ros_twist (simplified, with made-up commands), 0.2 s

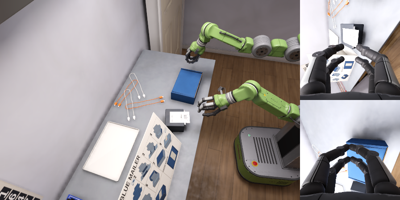R 716 -272 166, 37 -9 -93, -90 23 -38, 0, tips 18 -8 146, 18 5 146, -18 6 147, -18 -6 147. L 648 137 169, 77 4 -64, -64 -4 -77, 28, tips 19 22 147, 18 -22 147, -18 -22 147, -18 22 146. Base. Camera 775 743 1036, 15 -59 -79, -99 -13 -9

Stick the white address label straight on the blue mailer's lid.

right_twist: {linear: {x: 0.014, y: 0.005, z: -0.008}, angular: {x: 0.01, y: 0.01, z: 0.00}}
right_gripper: {position: 0.000}
right_thumb: {thumb_x: 0.000, thumb_y: 0.000, thumb_z: 0.000}
right_index: {index_x: 0.000, index_y: 0.000, index_z: 0.000}
right_middle: {middle_x: 0.000, middle_y: 0.000, middle_z: 0.000}
right_ring: {ring_x: 0.000, ring_y: -0.005, ring_z: -0.002}
left_twist: {linear: {x: 0.014, y: 0.005, z: -0.010}, angular: {x: 0.01, y: 0.01, z: 0.00}}
left_gripper: {position: 0.028}
left_thumb: {thumb_x: 0.000, thumb_y: 0.000, thumb_z: 0.000}
left_index: {index_x: 0.000, index_y: 0.000, index_z: 0.000}
left_middle: {middle_x: 0.000, middle_y: 0.000, middle_z: 0.000}
left_ring: {ring_x: 0.000, ring_y: 0.000, ring_z: 0.000}
cmd_vel: {linear: {x: 0.006, y: 0.002}, angular: {z: -0.01}}
